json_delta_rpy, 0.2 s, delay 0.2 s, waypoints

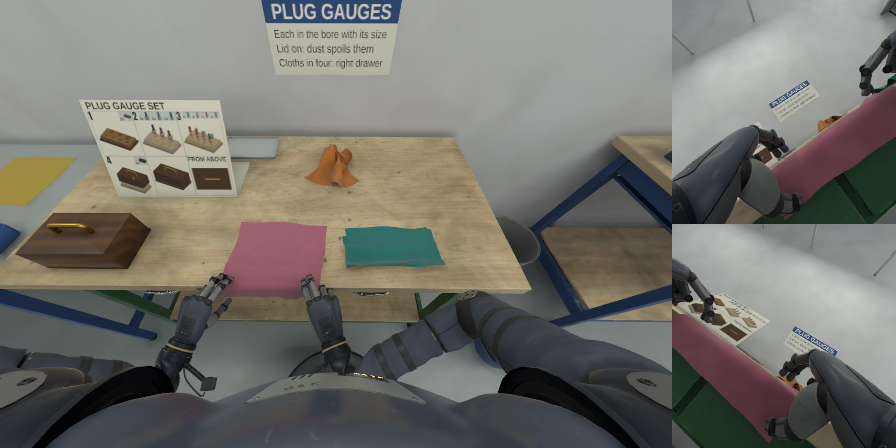R 325 69 893, 79 29 -54, 51 19 84, 60, tips 15 10 124, 24 84 125, 7 84 125, -10 41 66, -22 39 59. L 327 294 895, 80 -24 -54, -52 16 -84, 59, tips 15 -10 124, 23 -84 125, 6 -84 126, -10 -40 66, -21 -39 59. Base. Head 0 54. Camera 122 0 1492, 58 0 -81, 0 -100 0

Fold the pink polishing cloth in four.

{"right": {"position": {"x": -7.2, "y": 0.2, "z": -3.6}, "rotation": {"roll": -1.0, "pitch": 2.8, "yaw": 0.0}, "grip": 0.79, "thumb": {"thumb_x": 0.1, "thumb_y": -8.0, "thumb_z": 0.0}, "index": {"index_x": 0.0, "index_y": 7.6, "index_z": 0.0}, "middle": {"middle_x": -1.0, "middle_y": 7.6, "middle_z": 0.0}, "ring": {"ring_x": 0.0, "ring_y": 0.0, "ring_z": -0.7}, "little": {"little_x": 0.2, "little_y": 0.0, "little_z": 0.1}}, "left": {"position": {"x": -8.2, "y": -0.5, "z": -3.5}, "rotation": {"roll": 0.9, "pitch": 2.8, "yaw": 0.0}, "grip": 0.79, "thumb": {"thumb_x": 0.1, "thumb_y": 8.1, "thumb_z": 0.0}, "index": {"index_x": 0.0, "index_y": -7.6, "index_z": 0.0}, "middle": {"middle_x": 0.0, "middle_y": -7.6, "middle_z": 0.0}, "ring": {"ring_x": -0.1, "ring_y": -0.9, "ring_z": -0.9}, "little": {"little_x": 0.2, "little_y": 0.0, "little_z": 0.1}}, "base": {"forward": 0.2, "left": 0.0, "turn_left": 0.0}}
